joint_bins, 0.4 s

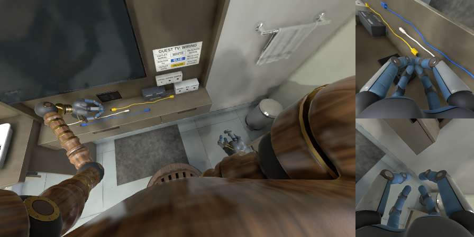R joints 83 -39 4 122 60 -79 -5, 303 -414 1, 83 -7 -56, -5 -100 5, 38, tips 0 -29 179, 29 0 179, 0 28 179, -28 0 179. L joints 38 20 -10 85 47 -102 -35, 688 376 76, 30 -60 -74, -87 14 -47, 7, tips 0 14 179, 13 0 179, 0 -13 179, -13 0 179. Torso joints 376. Base. Camera 95 -14 870, 44 -12 -89, -26 -97 0

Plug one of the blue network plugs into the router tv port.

128 128 128 128 128 128 128 50 128 128 128 128 128 128 128 128 128 128 128 128 127 127 127 128 128 131 127 8 128 128 128 128 128 128 128 128 128 128 128 128 128 128 128 128
